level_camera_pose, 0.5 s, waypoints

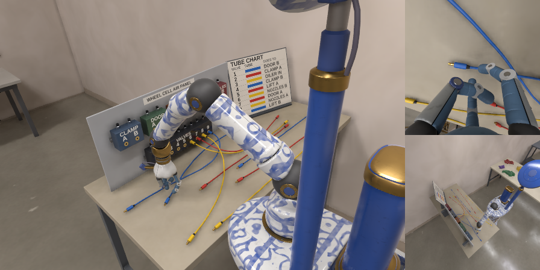R -210 773 877, -2 100 -1, 61 2 79, 31, tips 0 28 102, 18 10 147, -20 11 148. Base. Camera 814, -5 51 86, 100 9 0
R447693469498600499561502579031t500500500i500500500m500500500 B500500500

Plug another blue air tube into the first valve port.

R449680473484595473548531582031i501500500m501500500
